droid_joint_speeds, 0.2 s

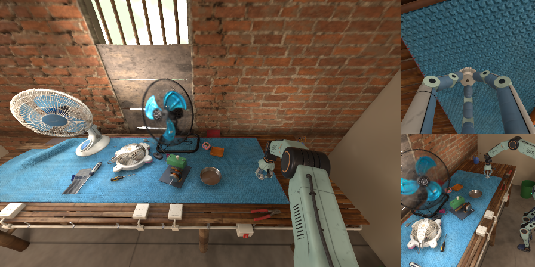R joints 17 65 58 2 51 -66, 614 -194 799, 1 0 -100, 67 74 0, 22, tips 0 -19 146, 16 9 146, -16 9 146. Torso joints 303. Base. Camera 58 211 1569, 80 1 -60, 1 -100 0

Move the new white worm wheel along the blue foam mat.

[0.15, -0.54, 0.68, 0.02, -0.13, -0.17, 0.95, 0.000, 0.014, -0.009, -0.011, -0.004, -0.010, 0.010, -0.004, -0.011, 0.000, 0.000, 0.000, 0.00]
